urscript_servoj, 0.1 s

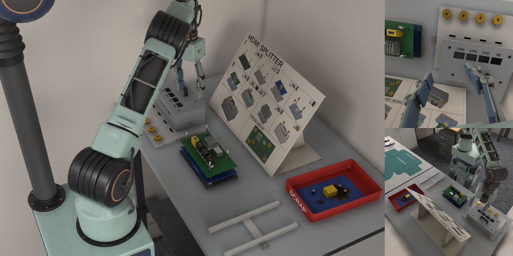R joints -34 54 26 62 -25 72 37, 464 449 1003, 1 -8 -100, -39 92 -7, 73. Torso joints 421. Base. Camera -137 -770 1970, 34 69 -64, 89 -45 0
servoj([-0.5999, 0.9498, 0.4565, 1.0760, -0.4422, 1.2589, 0.6406])
rq_move(121)
set_torso([0.421])
set_base([0.000, 0.000, 0.0000])

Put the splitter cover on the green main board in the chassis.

servoj([-0.6824, 1.0421, 0.4131, 0.8759, -0.3836, 1.3009, 0.8619])
rq_move(122)
set_base([0.000, 0.000, 0.0001])
